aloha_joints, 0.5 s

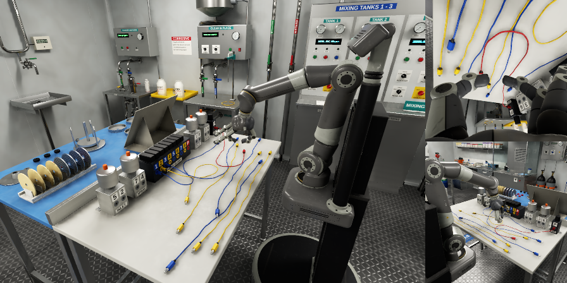R joints 21 -15 20 127 -25 63 -40, 444 -41 124, 22 -20 -95, 89 45 11, 24, tips 0 -25 158, 30 123 158, 0 22 160, -30 124 157. Torso joints 599. Base. Camera 48 1048 668, 41 -81 -42, -90 -45 -2
[0.373, -0.258, 0.355, 2.224, -0.428, 1.091, -0.701, 0.16, 0.000, -0.025, 0.158, 0.030, 0.123, 0.158, 0.000, 0.022, 0.160, -0.030, 0.124, 0.157, 0.599, 0.000, 0.000, 0.000]

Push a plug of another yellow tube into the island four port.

[0.493, -0.254, 0.381, 2.325, -0.570, 1.105, -0.363, 0.16, 0.000, -0.025, 0.158, 0.030, 0.125, 0.157, 0.000, 0.022, 0.160, -0.030, 0.125, 0.157, 0.599, 0.000, 0.000, 0.000]
